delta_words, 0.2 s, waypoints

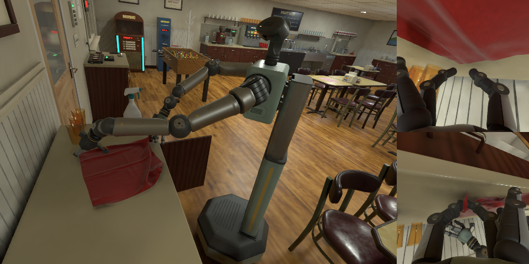R -208 635 1001, -39 77 -51, 71 -11 -70, 0, tips 0 -5 145, 23 89 140, 0 9 147, -23 78 145. L -516 632 807, -64 74 21, -18 12 -98, 23, tips 0 21 145, 23 -102 129, 0 -20 146, -23 -102 130. Camera 1562, 5 49 87, 99 -11 0

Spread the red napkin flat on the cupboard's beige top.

R right 0 open 1t500529481i500500500m500458469r500501500 L right 2 up 5 near 1 tipaway 0t500500500i500499500m500500500r500501500
